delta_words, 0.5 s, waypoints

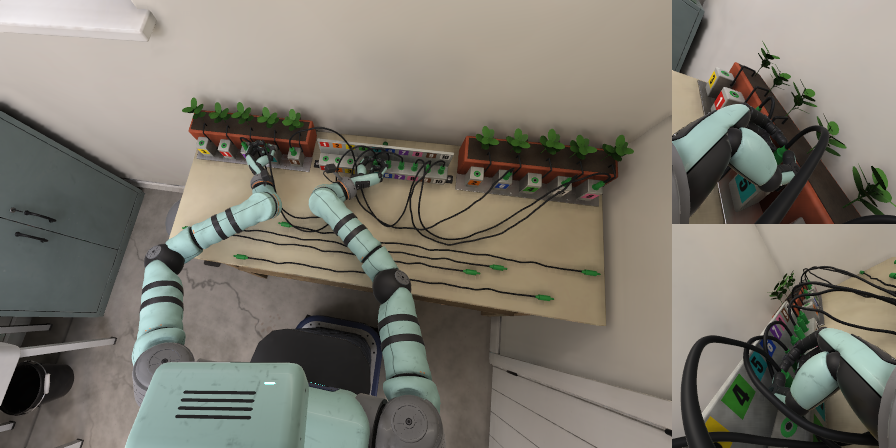R 27 869 442, 30 24 92, 95 2 -31, 0, tips 16 30 89, 17 44 91, 6 38 54. L -288 844 495, 44 11 89, 90 -9 -43, 2, tips 15 -28 90, 15 -50 92, 5 -36 62. Base. Camera 940, -10 96 28, 99 10 0

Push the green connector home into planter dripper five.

R left 1 up 4 near 1 tipaway 0 open 13t498491502i498514501m500500507 L left 1 near 1 close 2t501492496i502511495m500500498 B500501500
